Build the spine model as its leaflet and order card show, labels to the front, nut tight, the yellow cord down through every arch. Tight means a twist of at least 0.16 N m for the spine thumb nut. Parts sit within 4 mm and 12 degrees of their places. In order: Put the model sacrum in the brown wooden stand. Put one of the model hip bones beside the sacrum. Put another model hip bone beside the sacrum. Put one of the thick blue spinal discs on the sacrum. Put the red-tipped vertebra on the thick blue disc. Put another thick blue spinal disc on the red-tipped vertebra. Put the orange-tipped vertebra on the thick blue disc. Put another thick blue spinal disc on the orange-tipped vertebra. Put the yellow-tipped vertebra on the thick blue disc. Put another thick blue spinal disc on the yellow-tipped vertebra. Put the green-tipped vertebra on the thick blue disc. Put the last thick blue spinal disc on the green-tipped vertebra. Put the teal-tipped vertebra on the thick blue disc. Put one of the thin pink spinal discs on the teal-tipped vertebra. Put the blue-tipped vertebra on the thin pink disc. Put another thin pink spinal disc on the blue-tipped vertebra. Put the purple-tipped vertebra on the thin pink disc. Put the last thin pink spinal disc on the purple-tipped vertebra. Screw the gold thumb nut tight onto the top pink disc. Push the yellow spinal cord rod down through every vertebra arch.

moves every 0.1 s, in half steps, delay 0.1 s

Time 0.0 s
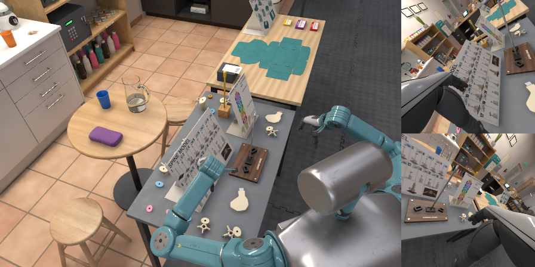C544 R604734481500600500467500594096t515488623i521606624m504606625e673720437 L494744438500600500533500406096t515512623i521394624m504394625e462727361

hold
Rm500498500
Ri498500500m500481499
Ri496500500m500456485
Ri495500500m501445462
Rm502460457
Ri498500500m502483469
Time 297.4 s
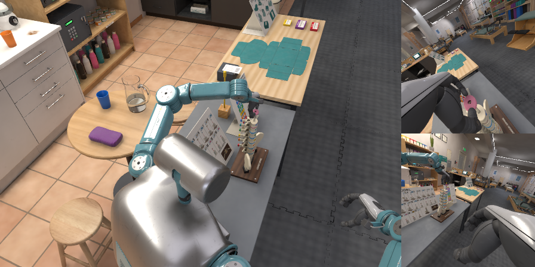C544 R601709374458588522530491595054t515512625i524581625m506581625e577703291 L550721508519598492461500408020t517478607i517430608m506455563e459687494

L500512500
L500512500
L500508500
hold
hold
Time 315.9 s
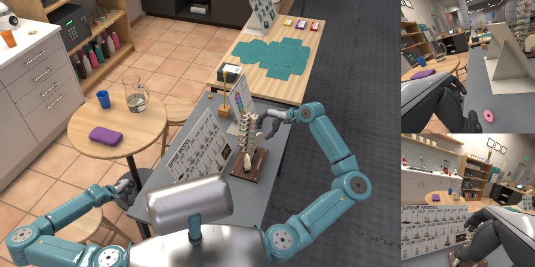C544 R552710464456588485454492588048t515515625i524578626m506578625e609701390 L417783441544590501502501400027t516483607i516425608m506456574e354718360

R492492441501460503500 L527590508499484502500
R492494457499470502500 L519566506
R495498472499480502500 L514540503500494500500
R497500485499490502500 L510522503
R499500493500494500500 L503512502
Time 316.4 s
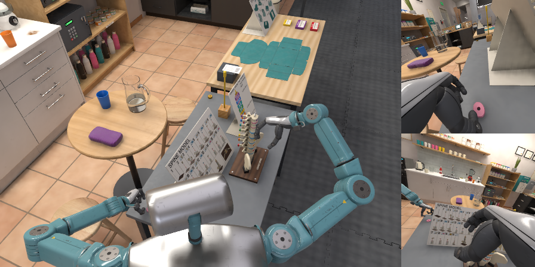C544 R550709453459588475435491575048t515515625i524578626m506578625e610702389 L422798442544590504510500400027t516483607i516425608m506456574e358727365

L502506501
hold
R500500500
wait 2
L502506501500506500500
L505514503502514501500
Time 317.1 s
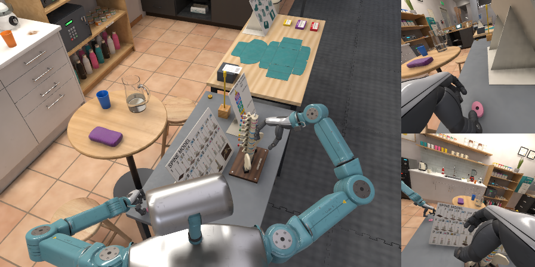C544 R550709453460588475433491574048t515515625i524578626m506578625e610702389 L422800442544590504510500401027t516483607i516425608m506456574e358729366

L510522503502518501500
L512530502500520500500
L515532502500514500500
L515532502t500497500i500503500
L512522500t501491500i501509500
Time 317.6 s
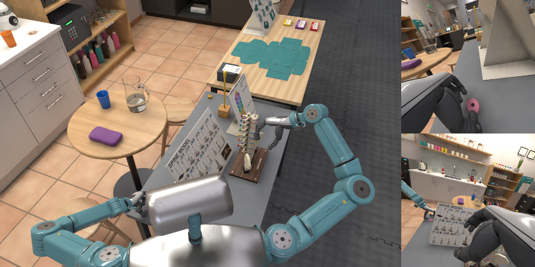C544 R550709453460588475433491574048t515515625i524578626m506578625e610702389 L425806442544590498496500400027t516483607i516425608m506456574e361729370

L507512499t501488500i501512500
Li501505500
Lt500502499i501502499
Lt500500498i501504497m500500498
Lt500498498i501507497m500500497
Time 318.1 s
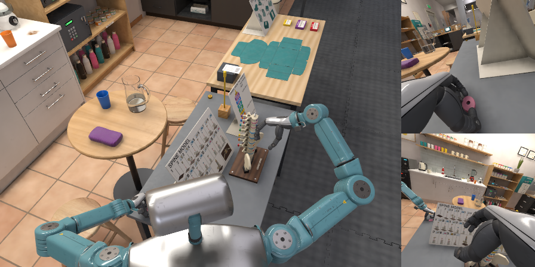C544 R550709452460588475433491574048t515515625i524578626m506578625e610702389 L427809442544590499496501400020t517477608i517430609m506456574e362732371

Li500505498m500500497
Lt499496498m500500497
R500500500 L498500499t499496498m500500497
L498488499m500500497
L500472500m500500497
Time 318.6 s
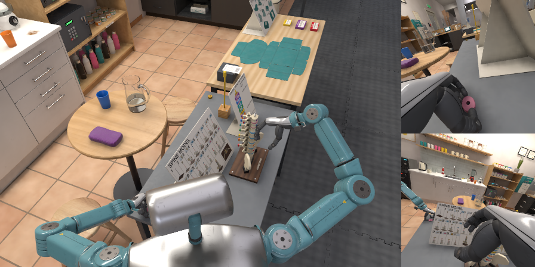C544 R550709453460588475433491574048t515515625i524578626m506578625e610702389 L427809442544590498496500400020t517478607i517430608m506456570e362732371

L502452501500502500500e490464501
L505438498500508500500i501506498m500500497
L515418494500522500500
L526404490500536500500m500500497
L529398489499542502500e499428513
